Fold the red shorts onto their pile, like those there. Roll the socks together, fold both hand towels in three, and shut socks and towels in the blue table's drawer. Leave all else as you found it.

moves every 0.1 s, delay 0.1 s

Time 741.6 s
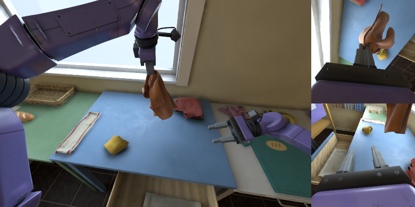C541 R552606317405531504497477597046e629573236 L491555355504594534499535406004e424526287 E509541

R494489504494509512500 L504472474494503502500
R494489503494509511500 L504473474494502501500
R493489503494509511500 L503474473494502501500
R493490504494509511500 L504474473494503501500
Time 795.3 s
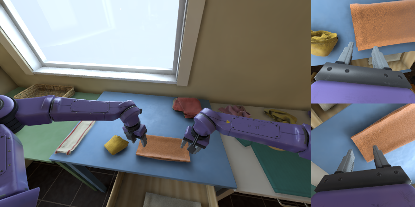C541 R535638318487599503407487534052e610566270 L476638325513599497593487466052e395557296 E509541

R501509512502478501500 L501510513499478499500
R501516512501484501500 L501516512499483499500
R501523512501490501500 L501524512
R501528510 L501527511
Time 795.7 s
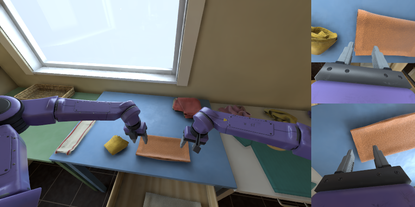C541 R536643322486599502402486514052e609568272 L476643329514599498598486486052e396560298 E509541

R501527509e496516507 L501527509
R501518506 L501518505
L500510502
hold
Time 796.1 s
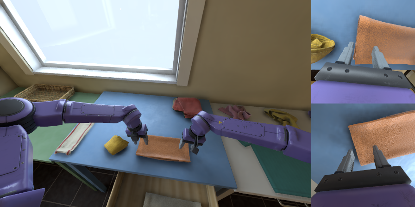C541 R536650324485599501402485513052e608572274 L476650331514599498598485487052e398563300 E509541

R500501499
hold
hold
hold
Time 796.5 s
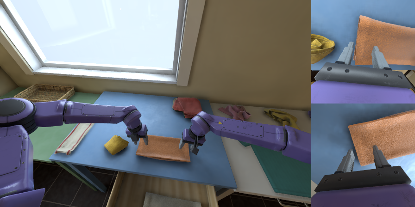C541 R536650324485599502402485513052e608572274 L476650331514599498598485487052e398563300 E509541

hold
L501499500
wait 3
R500504500 L500504500
R500509500 L499509500
R500514500 L499514500
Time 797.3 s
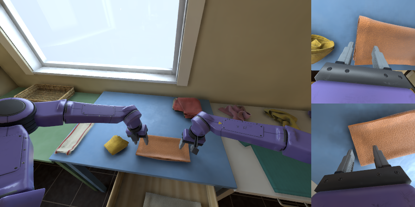C541 R536650324485599502402485513052e608572274 L477650332514599498598485487052e399563300 E509541

R500515500 L500515500
R500514500 L500514500
R500512500 L500513500
R500510500 L500510500
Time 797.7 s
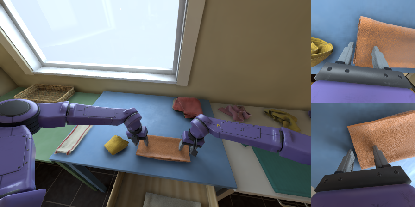C541 R536655324485599502402485513052e607574275 L477655331514599498598485487052e399565301 E509541

R500507500 L500508500
R500506500
L500504500
hold
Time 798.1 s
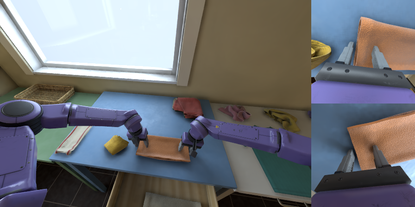C541 R536657324485599502402485513052e607575275 L477657332515599498598485487052e400566302 E509541

R500504500500500500494 L500503500500500500494
R499504500 L501503500
R497504500500500502489 L502503500500500499492
R497504500500500502500 L503503500499500498500
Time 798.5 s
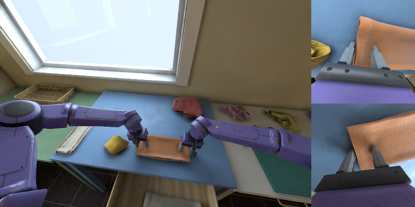C541 R536657324484599503402484513041e607575275 L477657332516599498598484487039e400566302 E509541

R497504501500500503492 L503503500499500497494
R495504501500500503500 L504503500499500496500
R496504501500500504493 L504503500499500496493
R495504501500500505500 L505503499499500495500
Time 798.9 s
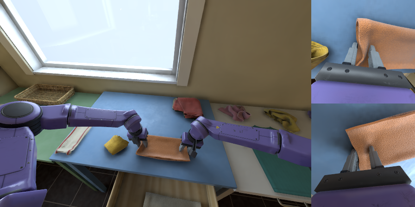C541 R535657325481598503403481513033e608576275 L478657332519598498597481487033e399567302 E509541

R496504500500500506494 L504503500499499495495
R496504500500500507500 L504503499499499494500
R496504500500500507494 L504503500499500493495
R496504500500500508500 L504503500499500492500
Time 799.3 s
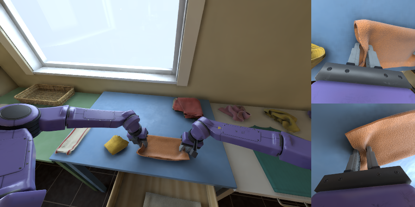C541 R533657325474596504404474513018e610578273 L480657332526597497596474487018e396569300 E509541

R496504501501500508495 L504503500498500492494
R496503500 L504503500498500494500
R496503500 L503502500
R496503500500499501492 L503503500499500499492
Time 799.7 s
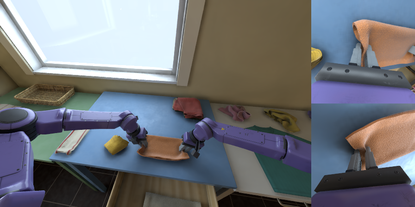C541 R532657325467594505407466513016e612580271 L481656332533594496593467488015e394572299 E509541

R497504500499499501492 L502503500500500499492
R499504500499499500493 L501503500500500500494
R499504500499500500493 L501503500500500500494
R499504500500500500493 L500503500500500500494
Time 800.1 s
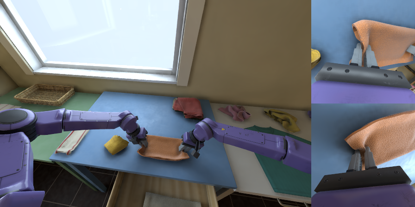C541 R532657325466594505407465513014e612580271 L481656331534594496593465488012e394572299 E509541

hold
hold
L500503500499500501500
hold
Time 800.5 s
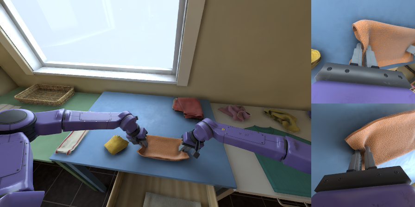C541 R531657325466594505407465513013e612580271 L481656331535594496593465488012e393572299 E509541

hold
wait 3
R500500500499500498500 L500499500500500501500
R500496500499500497500 L500495500500500503500
R500490500499500496500 L500489500500500504500
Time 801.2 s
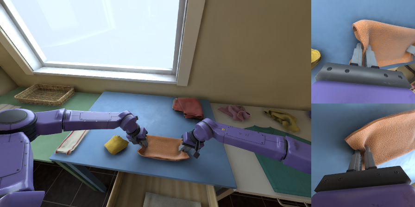C541 R531656325466594505407466513013e611580271 L481656331534594496593466488012e394571299 E509541

R500484500499499494500 L500484500500500506500
R501478500499499493500 L500478500501500508500
R501475500499500491500 L499475499501500509500
R501474500499500491500 L499474500501500509500
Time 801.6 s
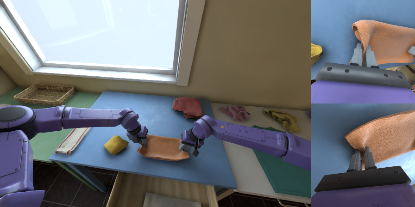C541 R532652324471596504405471513013e610577272 L481652331529596496595471488012e395568299 E509541

R501476500499500492500 L499476500501500508500
R501480500499500493500 L499480501501500507500
R500485499499500495500 L500484500501500506500
R500491499
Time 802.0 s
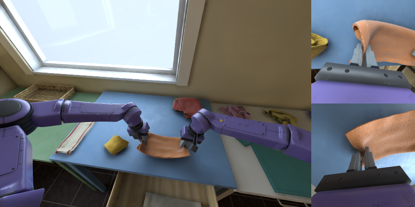C541 R532644325481598503403480513013e607570274 L481644331520598497597480487012e398561299 E509541

R500495500 L500495500
hold
hold
hold
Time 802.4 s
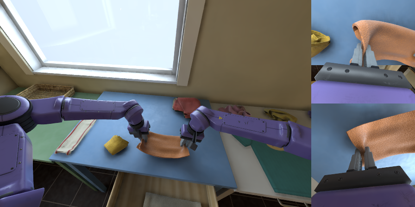C541 R532642325482598502403482513013e607569274 L481642331517598498598482487011e399560300 E509541

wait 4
B497500500
B487500500
B472500500
B457500500
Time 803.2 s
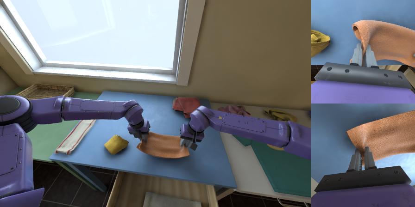C541 R532643324482598502403482513013e606569271 L481642330517598497598482487011e398560296 E509541

B445500500
B439500500
B438500500
B443500500
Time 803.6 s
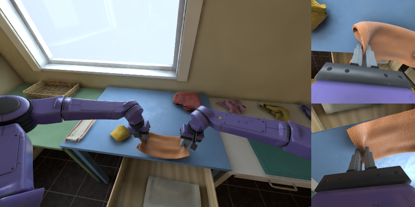C541 R532642325482598502402482513013e607569274 L481642331517598498598482487011e399561300 E509541

B452500500
B465500501
B481500501
hold
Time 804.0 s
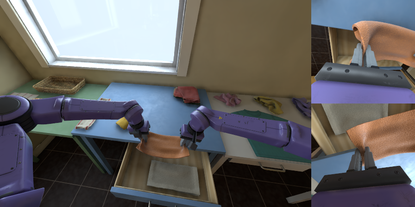C541 R532642325482598503402482513013e607569275 L481642331518598498598482487011e399561301 E509541

hold
hold
hold
hold
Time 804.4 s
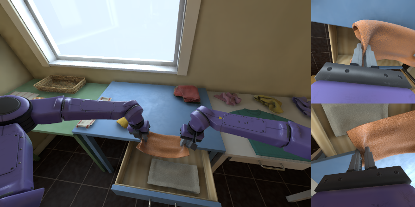C541 R532642324482598502403482513013e607569273 L481642331517598497598482487011e399560298 E509541

hold
hold
hold
hold
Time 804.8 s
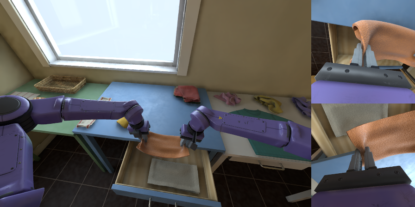C541 R532642325482598502402482513013e607569274 L481642331517598498598482487011e399561299 E509541

hold
R504499495 L504499496
R508500492500500499500 L508500492500500501500
R515501486 L515501487500500502500
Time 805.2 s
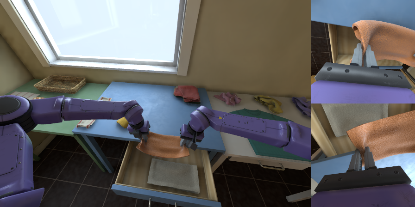C541 R532642324482598502402482513013e608569273 L481642331518598498598482487011e400560300 E509541

R519501481500500498500 L519501482
R522501477499500497500 L522501478501501503500
R523502475499500497500 L523502476
R521503475499500497500 L521504476501501503500
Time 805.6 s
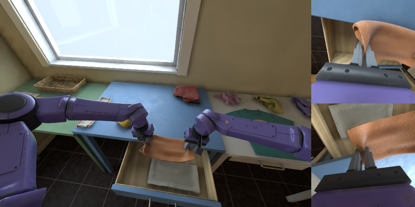C541 R538642318484599502402484513013e613568268 L487642325515599498598485487011e404559302 E509541

R519505476499500497500 L519506477
R515508477500500497500 L515508477500500503500
R512512477499500496500 L512512478500500503500
R509519478 L509519479500500503500
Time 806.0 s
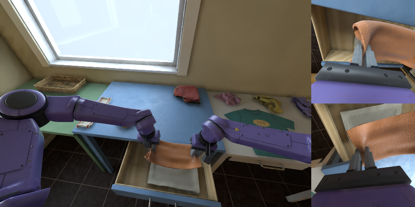C541 R544644311487599502402487513013e617568262 L493644318513599499598487487011e410559305 E509541

R507526480499500497500 L507526480501500503500
R505531484500500497500 L504531485501500503500
R503533489 L502532489
R501533493500500498500 L501533493500501502500
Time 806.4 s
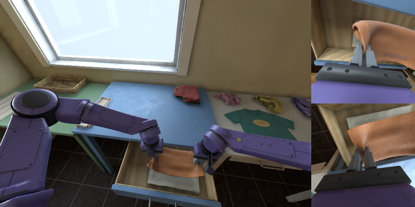C541 R546652305491600501401491514013e618571261 L495652312510600499599490486011e415561307 E509541

R500532496 L500533496500501502500
R499531498500500499500 L499532498500500502500
R500529498500500499500 L500529499
R500524500500500499500 L500524499
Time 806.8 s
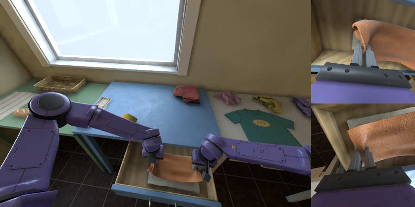C541 R546663303492600501401492514013e617574264 L495663311508600499599492486011e419567309 E509541

R500519499e497511505 L500519499
R500512500 L499512500
hold
hold
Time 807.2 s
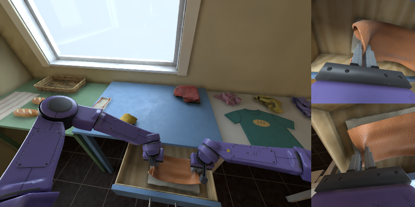C541 R546669303493600501401493514013e616577265 L495669310508600499599492486011e420569310 E509541

L500500500500500501500
hold
hold
hold
